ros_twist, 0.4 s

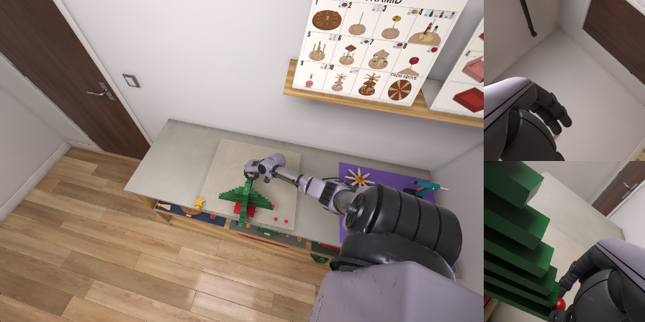R 392 -505 116, 0 0 -100, 99 14 0, 5, tips 15 32 125, 22 60 126, 5 44 68, -12 41 61, -27 39 55. L 478 295 495, 69 8 -72, -73 12 -67, 42, tips 15 -18 124, 23 -76 125, 5 -75 125, -13 -76 122, -34 -76 109. Base. Head -60 58. Camera 194 -60 1045, 27 -46 -84, -87 -50 0

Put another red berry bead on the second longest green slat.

right_twist: {linear: {x: 0.000, y: 0.000, z: 0.000}, angular: {x: 0.00, y: 0.00, z: 0.00}}
right_gripper: {position: 0.013}
right_thumb: {thumb_x: -0.002, thumb_y: -0.024, thumb_z: 0.002}
right_index: {index_x: 0.000, index_y: 0.022, index_z: 0.002}
right_middle: {middle_x: 0.000, middle_y: 0.000, middle_z: 0.003}
right_ring: {ring_x: 0.000, ring_y: 0.000, ring_z: 0.003}
right_little: {little_x: 0.000, little_y: 0.000, little_z: 0.000}
left_twist: {linear: {x: 0.000, y: 0.000, z: 0.000}, angular: {x: 0.00, y: 0.00, z: 0.00}}
left_gripper: {position: 0.042}
left_thumb: {thumb_x: 0.000, thumb_y: 0.000, thumb_z: 0.000}
left_index: {index_x: 0.000, index_y: 0.000, index_z: 0.000}
left_middle: {middle_x: 0.000, middle_y: 0.000, middle_z: 0.000}
left_ring: {ring_x: 0.000, ring_y: 0.000, ring_z: 0.000}
left_little: {little_x: 0.000, little_y: 0.000, little_z: 0.000}
cmd_vel: {linear: {x: 0.000, y: 0.000}, angular: {z: 0.000}}
head: {pan: 0.00, tilt: 0.00}
